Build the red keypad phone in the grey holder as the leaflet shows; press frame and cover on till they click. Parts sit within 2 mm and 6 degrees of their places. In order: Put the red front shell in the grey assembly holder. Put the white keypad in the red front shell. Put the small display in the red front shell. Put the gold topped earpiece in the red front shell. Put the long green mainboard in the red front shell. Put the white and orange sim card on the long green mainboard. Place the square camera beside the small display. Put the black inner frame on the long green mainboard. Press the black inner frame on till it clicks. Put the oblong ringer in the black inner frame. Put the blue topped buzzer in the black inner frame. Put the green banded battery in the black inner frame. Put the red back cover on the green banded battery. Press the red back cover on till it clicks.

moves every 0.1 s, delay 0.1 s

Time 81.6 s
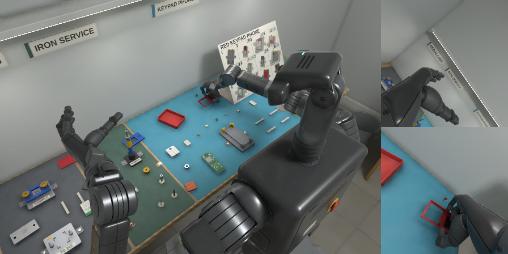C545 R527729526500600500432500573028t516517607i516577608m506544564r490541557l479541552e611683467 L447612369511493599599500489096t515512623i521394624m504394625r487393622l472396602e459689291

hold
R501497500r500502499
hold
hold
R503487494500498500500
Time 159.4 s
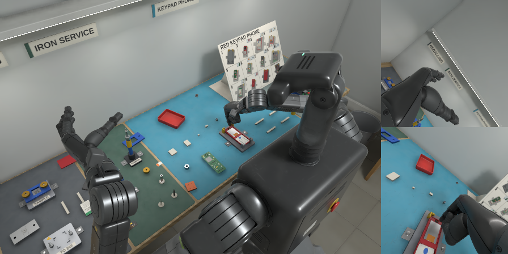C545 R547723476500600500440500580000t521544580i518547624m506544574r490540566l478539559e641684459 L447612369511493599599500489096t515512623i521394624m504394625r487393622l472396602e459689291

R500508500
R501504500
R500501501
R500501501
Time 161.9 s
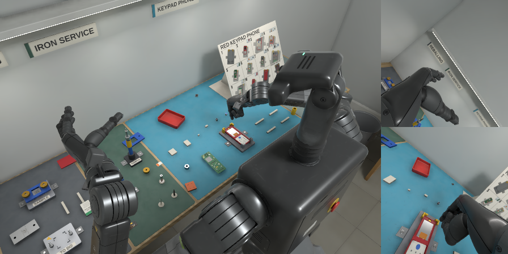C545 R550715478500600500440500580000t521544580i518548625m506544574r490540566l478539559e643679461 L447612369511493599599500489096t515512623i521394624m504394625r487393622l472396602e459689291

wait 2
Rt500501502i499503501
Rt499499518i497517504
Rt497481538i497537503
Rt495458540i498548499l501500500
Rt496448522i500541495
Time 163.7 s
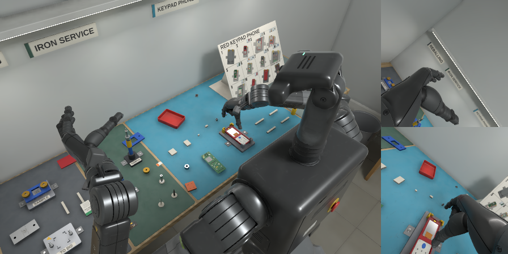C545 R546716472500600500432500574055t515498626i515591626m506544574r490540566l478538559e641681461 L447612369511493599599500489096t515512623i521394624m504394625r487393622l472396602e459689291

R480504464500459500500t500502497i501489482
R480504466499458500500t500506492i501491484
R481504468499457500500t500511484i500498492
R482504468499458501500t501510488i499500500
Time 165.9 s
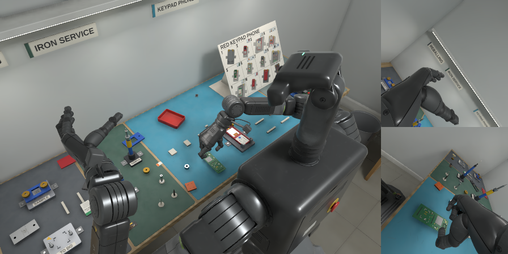C545 R524725434500600501419500441030t516516607i516578607m506544574r490540566l479539560e617687464 L447612369511493599599500489096t515512623i521394624m504394625r487393622l472396602e459689291

hold
hold
R503505497
R505512494
R508518492499499500500
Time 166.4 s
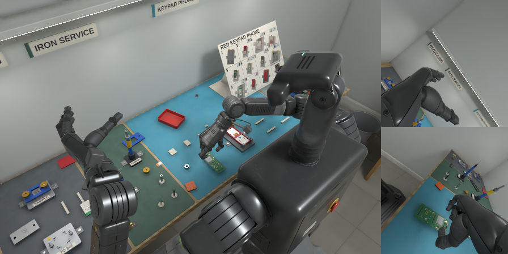C545 R525727433500600501419500441030t516516607i516578607m506544574r490540566l479539560e617687464 L447612369511493599599500489096t515512623i521394624m504394625r487393622l472396602e459689291

R508520493
R506518496
R503514498
R501507500
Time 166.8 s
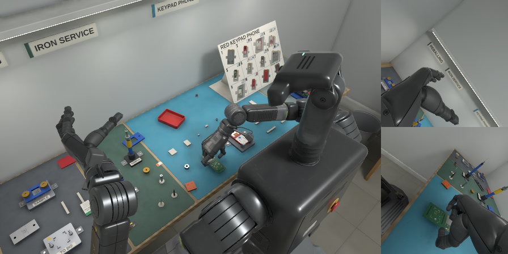C545 R527734430500600500420500440030t516516607i516578607m506544574r490540566l479539560e620690462 L447612369511493599599500489096t515512623i521394624m504394625r487393622l472396602e459689291

R500503500
hold
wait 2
Rt501504499i501495500
hold
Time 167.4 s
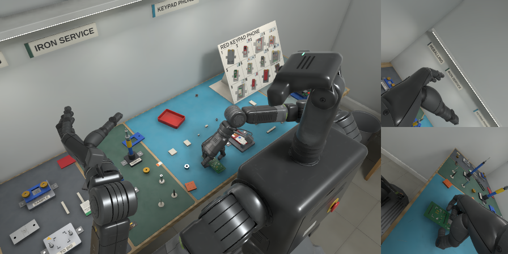C545 R527735430500600500420500440030t516516607i516578607m506544574r490540566l479539560e620691461 L447612369511493599599500489096t515512623i521394624m504394625r487393622l472396602e459689291

Rt501505499i501495500
Rt500504500i500495500
Rt500501500i500498500
Rt500503499i500497499m500500497r500500497l500500498
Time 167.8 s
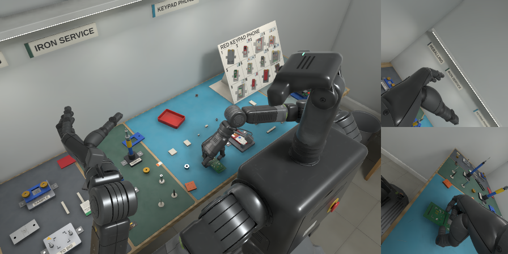C545 R527735430500600500420500440024t516520607i517573608m506544574r490540566l479539560e620691461 L447612369511493599599500489096t515512623i521394624m504394625r487393622l472396602e459689291

R501498501
R501494501t500504499i500496499m500500497r500500497l501500497
R500489501m500500497r500500497
R500484500m500500497l501501498
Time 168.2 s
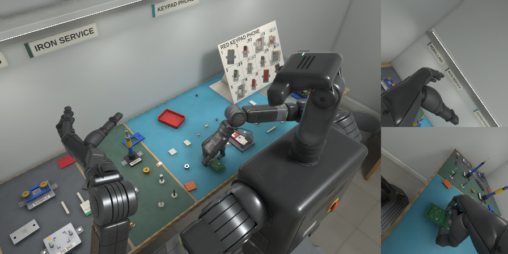C545 R527734430500600500420500440023t516520606i517573608m506544571r490540563l479539557e620691462 L447612369511493599599500489096t515512623i521394624m504394625r487393622l472396602e459689291

R501481500i501495498m500500497r500501498l500500498
R501481500
R501486501t500505499i501494498m500500497r500501497l500500498
R501492500
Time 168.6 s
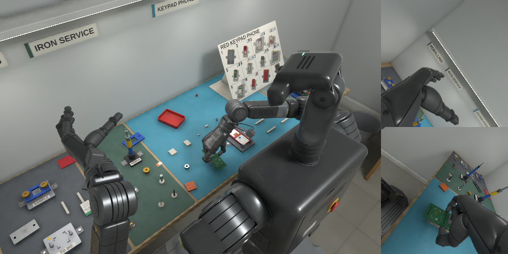C545 R527727430500600500420500440023t516520607i517572608m506544567r490541561l479540555e620689463 L447612369511493599599500489096t515512623i521394624m504394625r487393622l472396602e459689291

Rm500500497r500501497l501501498
hold
R500500501m500501498r500501498l500501498
R501499502
R506492508
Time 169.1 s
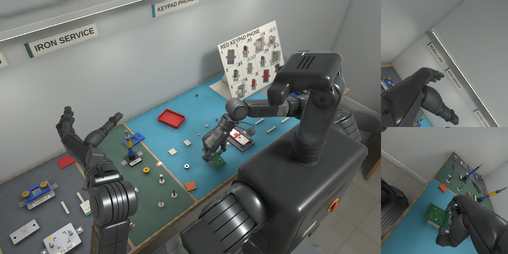C545 R527726430500600500420500440023t516520607i517572608m506544564r490542557l479541552e620688464 L447612369511493599599500489096t515512623i521394624m504394625r487393622l472396602e459689291

R513485517499499500500
R524483531497498499500r499501499l500501500
R533488543495498498500
R539494551494498498500
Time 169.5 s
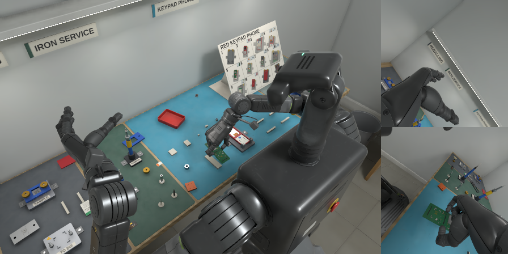C545 R532722436501600498421499439023t516520607i517572608m506545563r490542556l478541551e625684465 L447612369511493599599500489096t515512623i521394624m504394625r487393622l472396602e459689291

R541499554493497497500
R539504552493497497500
R535510547494497498500
R526518534496498499500
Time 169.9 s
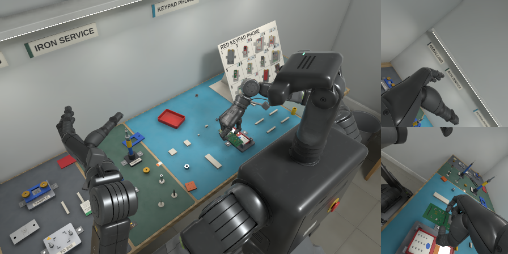C545 R547721455504599490423496437024t516520607i517572608m506545563r490543556l478542551e637678464 L447611369511493599599500489096t515512623i521394624m504394625r487393622l472396602e459689291

R515521520498499499500
R506520508
R502515503
R500508501
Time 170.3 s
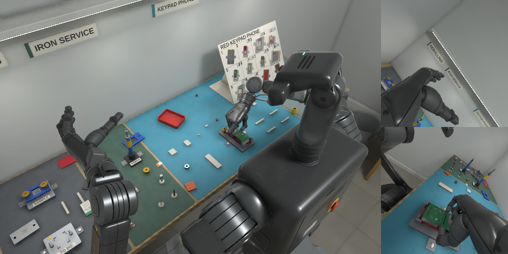C545 R555728465505599486424494436024t516520607i517572608m506545563r490543556l478542551e640679462 L447612369511493599599500489096t515512623i521394624m504394625r487393622l472396602e459689291

hold
hold
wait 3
R500499499
hold
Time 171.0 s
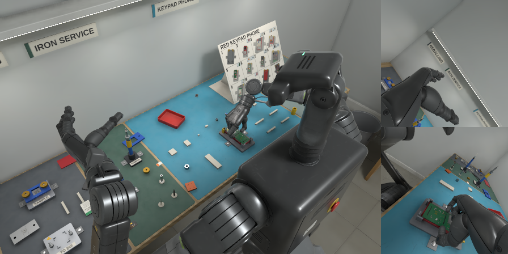C545 R555731465505599486424495436024t516520607i517572608m506545563r490543556l478542551e639680462 L447612369511493599599500489096t515512623i521394624m504394625r487393622l472396602e459689291

hold
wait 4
R500500500500500499500
hold
R500499500500500499500
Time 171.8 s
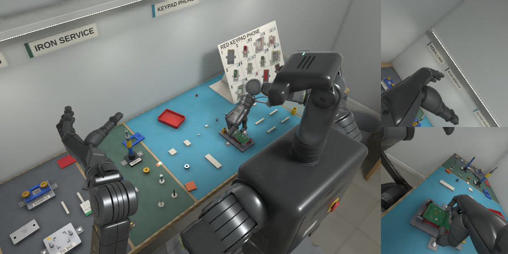C545 R555731465506599486424495436024t516520607i517572608m506545563r490543556l478542551e639680462 L447612369511493599599500489096t515512623i521394624m504394625r487393622l472396602e459689291

hold
hold
R500501500
hold
hold
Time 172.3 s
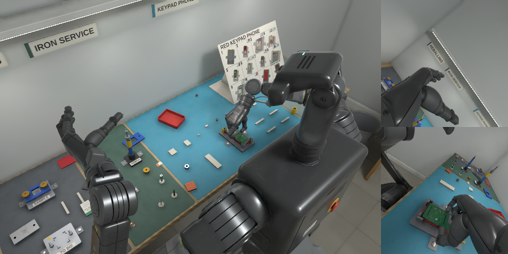C545 R555730465506599486424496436024t516520607i517572608m506545563r490543556l478542551e639680462 L447612369511493599599500489096t515512623i521394624m504394625r487393622l472396602e459689291

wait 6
Ri501495498r500500501
Rt500501499i500499499m500499505r501498503l500499501
Rt500498500i500503500m500500506r500498505l501498504
Rt499496500i499505500m500498508r500498508l501498505
Ri499505500m500500507
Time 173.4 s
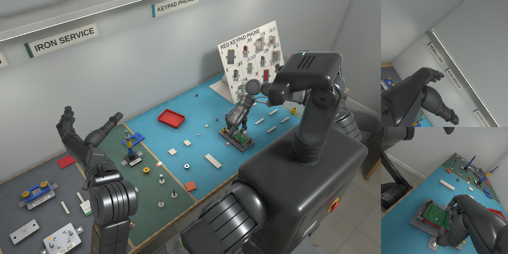C545 R555731465507599486424496436024t516520607i517573607m506544567r490541559l478541553e639680462 L447612369511493599599500489096t515512623i521394624m504394625r487393622l472396602e459689291

Rm500500505r500500504
Rt500498500r500500502l500500502
hold
R500494501i500499500l500500502e500495502
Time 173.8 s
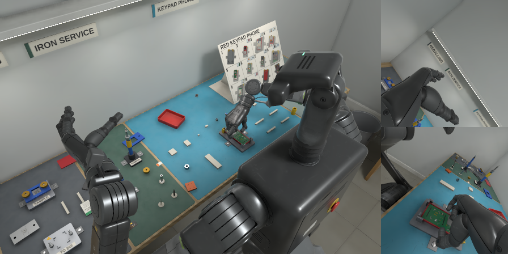C545 R555731465507599486424496436029t516516607i516578607m506544574r490540566l478540557e639680462 L447612369511493599599500489096t515512623i521394624m504394625r487393622l472396602e459689291

R499484502e499492504
R496475505e497491505
R493473508t501500500e493493506
R493478508l501499501
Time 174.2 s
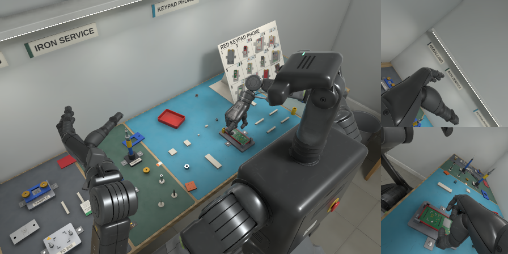C545 R554724466506599486424496436030t516516607i516577608m506544574r490540566l478540559e639677463 L447612369511493599599500489096t515512623i521394624m504394625r487393622l472396602e459689291

R496488505t500501500
R499496501
hold
hold
hold
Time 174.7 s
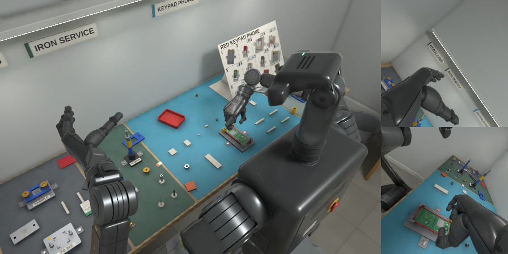C545 R552720468506599486424496436029t516517607i516577608m506544574r490540566l479539560e637676465 L447612369511493599599500489096t515512623i521394624m504394625r487393622l472396602e459689291

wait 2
R496488498t501507499i501494500
R491475496500502501500t502512499i502489500
R484460492503508505500t501509500i501494500
R480454488506515509500t500500499i500499499m500500499r500500499l500500499
R476456485510519515500t500494500i500498500m500499500r500501500l500501500
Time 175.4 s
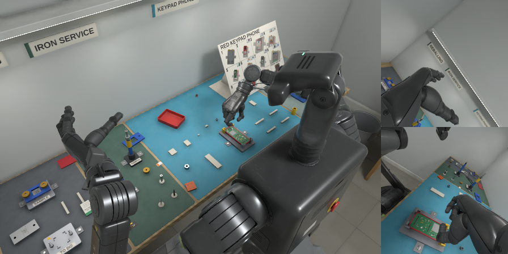C545 R549712466504599487421495438015t517526606i518569608m506544574r490540566l479539560e636674466 L447612369511493599599500489096t515512623i521394624m504394625r487393622l472396602e459689291

R474463484511521521500t500499500i500495500m500500501l500501500
R472474483511520525500t500502501i500496501m500500501l500500501
R471481483508519527500t500504500
R469488482504519528500t501505500i500499500r500499500
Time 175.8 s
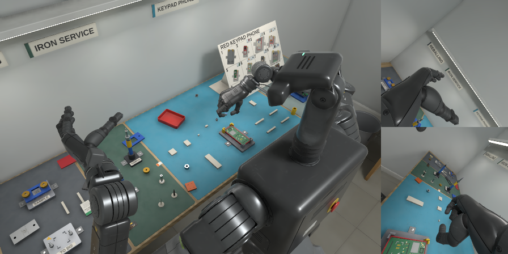C545 R538697461478598503410482459015t517524607i517566608m506543575r490541566l479540560e644671464 L447612369511493599599500489096t515512623i521394624m504394625r487393622l472396602e459689291

R468492482500518528500t500500499
R462496479493518527500t501500500e489548484
R456498477486519527500t500499500l500500499e471576472
R451501477478521522500t500503499i501497498m500500498r500501499l500500498e453588462
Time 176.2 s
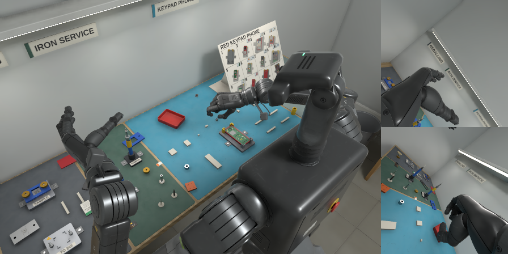C545 R524693454447584514416450481013t517527606i517565608m506543575r490540566l479539560e645679459 L447611369511493599599500489096t515512623i521394624m504394625r487393622l472396602e459689291

R447504478471522516500t500501500i500499500m500500499r500501500l500500499e440579459
R445508479467521506500t500501500i500499500e426562461
R445513479465519495500t500503499i500497499m500500499r500500499l500500499e418545464
R450519481467517485500t500501500i500501500m500500501r500499500l500500501e416528470
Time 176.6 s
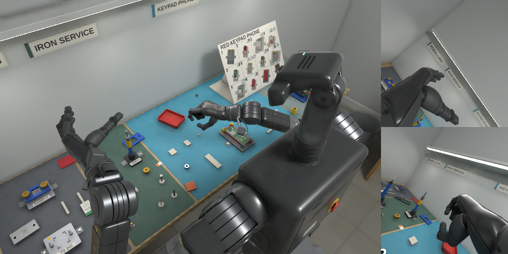C545 R503694445431573504430433524010t517528606i518564607m506543573r490541566l478539559e624709446 L447612369511493599599500489096t515512623i521394624m504394625r487393622l472396602e459689291

R455525483470515479500e420511478
R461533485474514475500r500500501e432494493
R465540487476514473500e442481506
R471546490481515477500e458481507
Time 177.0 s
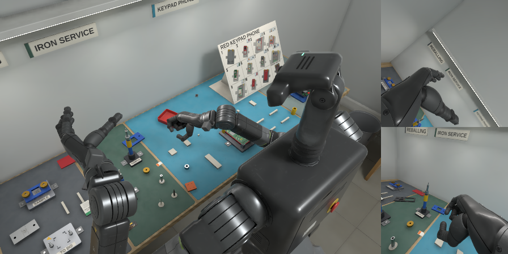C545 R485704437449585484427468561009t517529606i518565607m506543574r490540566l478539560e594715437 L447612368511493599599500489096t515512623i521394624m504394625r487393622l472396602e459689291

R477550491486515484500e470493494
R483545492492511491500
R488534494
R494518497
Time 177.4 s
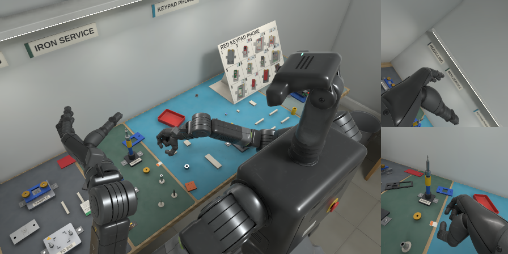C545 R476723433466590472436500577010t517529606i518565607m506543574r490540566l478539560e581711436 L447612369511493599599500489096t515512623i521394624m504394625r487393622l472396602e459688291

hold
hold
hold
hold
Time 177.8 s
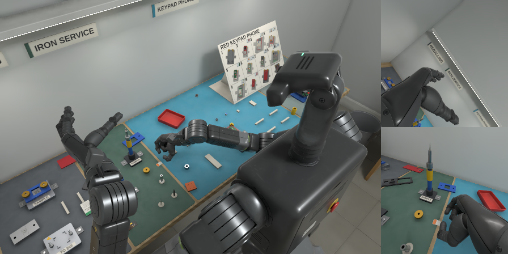C545 R474727432467590473437500578010t517529606i518565607m506543574r490540566l478539560e580712434 L447612369511493599599500489096t515512623i521394624m504394625r487393622l472396602e459688291

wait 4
R501499501
hold
hold
R501499501
hold
hold
R498505498500497500500
R495512495500495500500
R493518493500493500500
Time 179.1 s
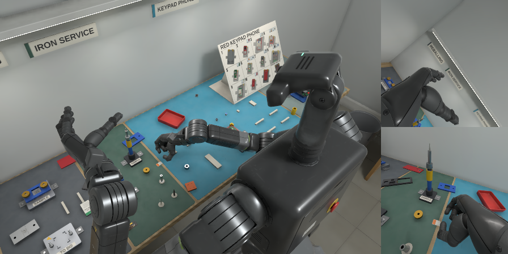C545 R474728432467590472436500577010t517529606i518565607m506543574r490540566l478539560e580712435 L447612369511493599599500489096t515512623i521394624m504394625r487393622l472396602e459688291

R494520494499493501500
R496518496500495501500
R499514499
R500507499
